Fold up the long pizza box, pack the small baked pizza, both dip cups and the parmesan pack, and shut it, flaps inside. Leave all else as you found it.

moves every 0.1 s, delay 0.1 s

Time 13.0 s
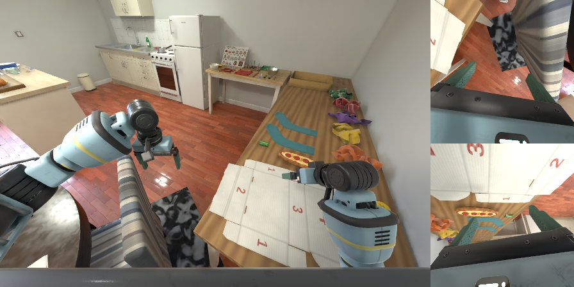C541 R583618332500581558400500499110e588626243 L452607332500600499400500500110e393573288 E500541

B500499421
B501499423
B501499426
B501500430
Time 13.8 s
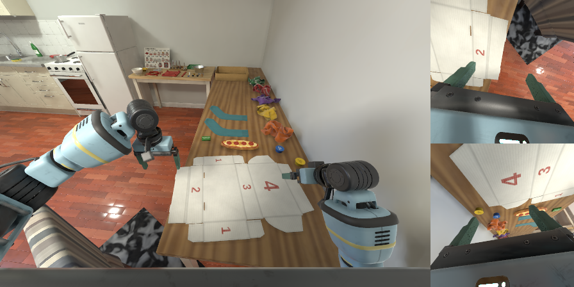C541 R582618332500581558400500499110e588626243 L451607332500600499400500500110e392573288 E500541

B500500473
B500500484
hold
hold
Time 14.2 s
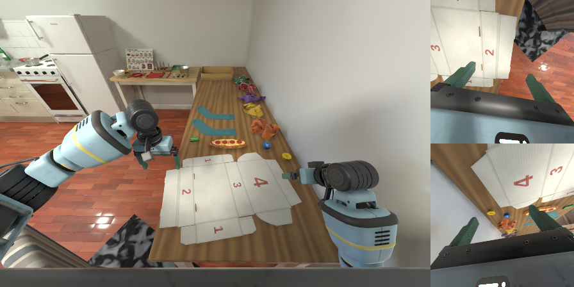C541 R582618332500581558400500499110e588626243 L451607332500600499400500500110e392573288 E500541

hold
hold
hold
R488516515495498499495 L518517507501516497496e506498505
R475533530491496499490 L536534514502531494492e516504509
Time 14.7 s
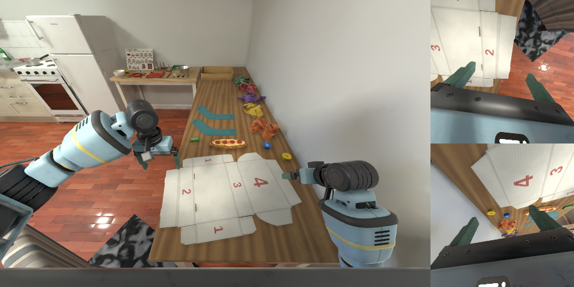C541 R582618332500581558400500499110e588626243 L451607332500600499400500500110e392573288 E500541

R469540537489496499500 L542542518503537492500e523513509
R469539537489496499495 L543542519505537492496e526517508
R470538535489495499500 L543541517507537492500
R470539533489495499495 L543541516507537493496
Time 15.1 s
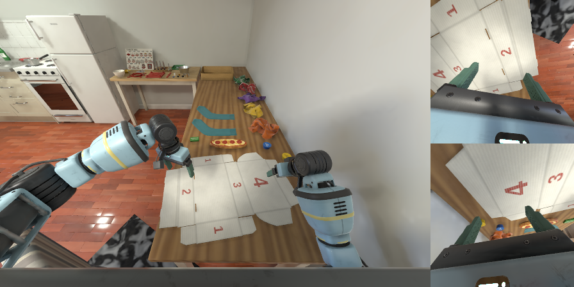C541 R571634346498589545400501493095e581623255 L468623339511599501413509548098e401577292 E500541

R472538532490496499500 L543540517509537493500
R475538529491496500500 L543541517510536493496
R482536521494497500500 L538540515510533494500
R488533513496498500500 L534539514509529494500
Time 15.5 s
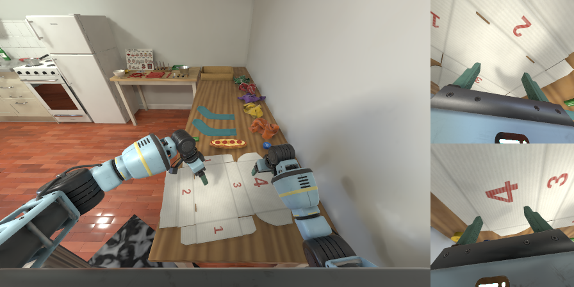C541 R559650359496595531401501487090e573617269 L486641346522597503452509587090e415584294 E500541

R495523506 L525538510507522496500
R499512502 L517534506506514497500
R500507500 L508523503
R500508499 L502513501
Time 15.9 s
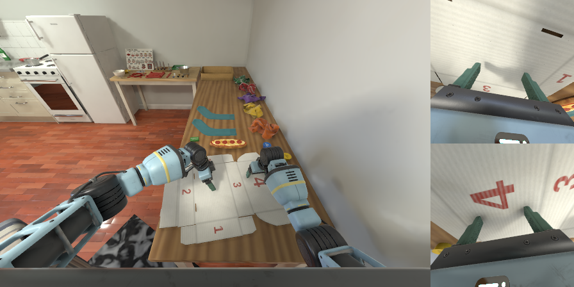C541 R556660363496596527401500485090e570615273 L497657350530595504484501599090e428590294 E500541

R500509499 L500507501500500500500
L500505501
L499505501
hold
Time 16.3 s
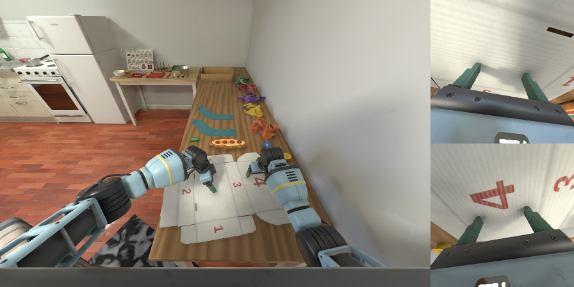C541 R556660364495596528401500485090e570615273 L498660351531595504485501599090e430592294 E500541

hold
R493508485499502500500 L492506490501502501500
R486507471499504500500 L484507480501504501500e471504493
R482507462498505500500 L478508473500504501500
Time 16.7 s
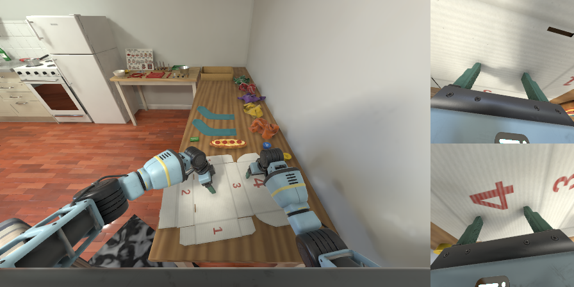C541 R553660358496596529401500487089e569619267 L495660347532595503488501599089e423592292 E500541

R481507462498505500500 L478507473500505501500
R482507463498505500500 L479507474500505502500
R482507464498504500500 L480507475500505502500
R482507463498504500500 L479507474500505501500
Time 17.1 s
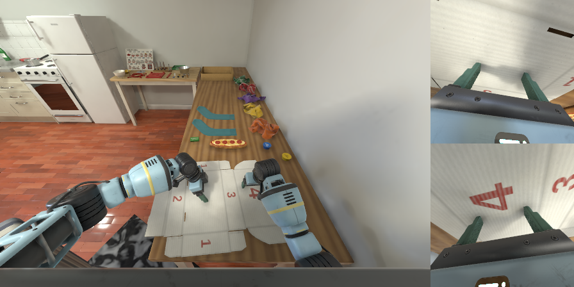C541 R547660346498596529400500494090e567624259 L488660337532595502493501600089e414593289 E500541

R481507462498504500500 L479507473501505501500
R482507463498504500500 L479508473501505501500
R482506463498504500500 L479508474500505501500
R482506463498504500500 L479508474500505501500
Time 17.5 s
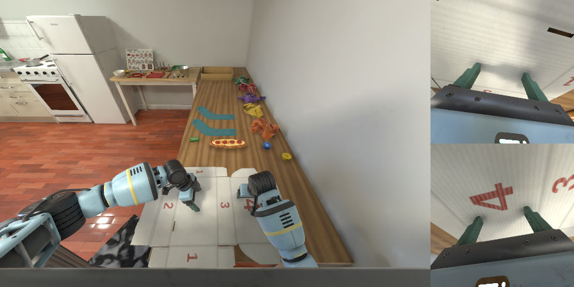C541 R538660329500596529400500501090e562630244 L480660326532595499501501600089e400594282 E500541

R483506465498504500500 L480508475501504501500
R489506477 L486508483
R496504490 L493506493
R500496496498500500500 L497497498500501502500
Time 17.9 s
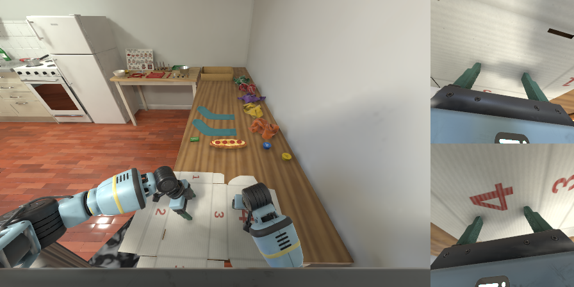C541 R534660321502596529400500505090e560631237 L475660320532595498504500600089e395593279 E500541

R501487498 L498488499
R500486500 L500487500
L500494499501500500500
R500501499
